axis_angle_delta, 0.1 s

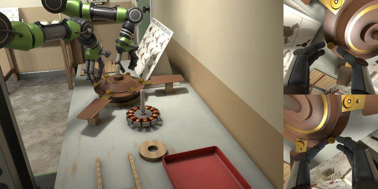R 334 37 108, -3 -4 -100, -60 -80 5, 29, tips 0 -24 146, 12 22 146, -12 22 146. L 485 110 107, 4 2 -100, -89 -45 -5, 29, tips 0 24 146, 12 -22 147, -12 -22 147. Base. Camera 312 -995 526, 19 87 -45, 97 -23 -4

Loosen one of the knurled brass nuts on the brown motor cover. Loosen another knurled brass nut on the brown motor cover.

right position: -0.1 0.0 -0.1; rotation: 0.95 -0.30 -0.02 0.2; gripper: 2.9; thumb: 0.0 0.0 0.0; index: 0.0 0.0 0.0; middle: 0.0 0.0 0.0
left position: -0.1 0.0 -0.1; rotation: 0.12 -0.77 -0.63 0.1; gripper: 2.9; thumb: 0.0 0.0 0.0; index: 0.0 0.0 0.0; middle: 0.0 0.0 0.0
base: 0.0 0.0 0.0
